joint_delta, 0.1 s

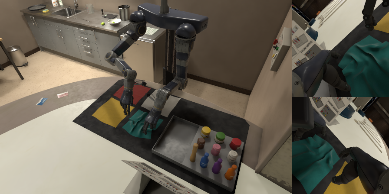R joints 9 55 -84 85 27 -65 49, 490 91 99, 1 1 -100, 87 49 1, 75, tips 15 2 125, 24 92 126, 6 92 125, -10 40 66, -22 39 60. L joints 19 4 -6 102 5 -68 -7, 478 271 50, 2 0 -100, -100 -10 -2, 96, tips 15 12 123, 23 -106 124, 6 -106 125, -10 -41 66, -22 -39 59. Torso joints 791. Base. Camera 1011 797 989, -51 -53 -67, -69 72 -4

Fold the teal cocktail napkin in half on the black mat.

R500500500500500500500499t500499500i500500500m500500500r500500499l500500500 L500496500497500507499496t500490502i500507501m500504500r500500500l500500500 B500500500
